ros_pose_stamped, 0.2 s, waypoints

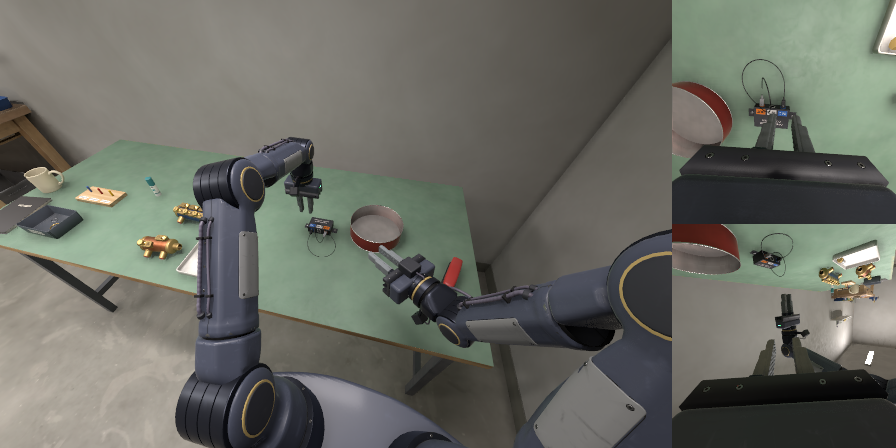R 426 38 1057, 59 79 -18, -80 60 0, 24. L 618 316 960, 1 0 -100, -7 100 0, 22. Camera 50 25 1544, 66 21 -72, 31 -95 0
right_pose: {position: {x: 0.4259, y: 0.0379, z: 1.0570}, orientation: {x: -0.343, y: 0.685, z: 0.287, w: 0.575}}
right_gripper: {position: 0.0236}
left_pose: {position: {x: 0.6181, y: 0.3157, z: 0.9596}, orientation: {x: -0.037, y: 0.999, z: -0.002, w: 0.004}}
left_gripper: {position: 0.0219}

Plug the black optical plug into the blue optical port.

finished: true
